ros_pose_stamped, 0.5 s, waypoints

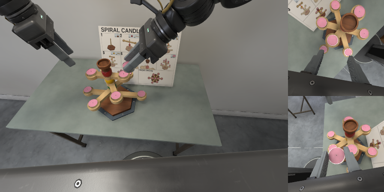R 402 26 1046, 0 70 -71, 100 -1 0, 36. L 443 216 1049, 10 -24 -97, -93 -37 0, 56. Base. Head -4 55. Camera 122 -4 1270, 57 -3 -82, -6 -100 0
right_pose: {position: {x: 0.4023, y: 0.0259, z: 1.0457}, orientation: {x: -0.658, y: -0.651, z: -0.268, w: 0.268}}
right_gripper: {position: 0.0362}
left_pose: {position: {x: 0.4427, y: 0.2156, z: 1.0490}, orientation: {x: 0.821, y: -0.556, z: 0.109, w: 0.072}}
left_gripper: {position: 0.0559}
base: {forward: 0.0000, left: 0.0000, turn_left: 0.000}
head: {pan: -0.061, tilt: 0.967}

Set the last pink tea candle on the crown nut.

right_pose: {position: {x: 0.4262, y: 0.0677, z: 1.0558}, orientation: {x: -0.699, y: -0.605, z: -0.286, w: 0.249}}
right_gripper: {position: 0.0002}
left_pose: {position: {x: 0.4429, y: 0.2150, z: 1.0489}, orientation: {x: 0.821, y: -0.556, z: 0.109, w: 0.073}}
base: {forward: 0.0001, left: 0.0000, turn_left: 0.000}
head: {pan: -0.058, tilt: 0.966}
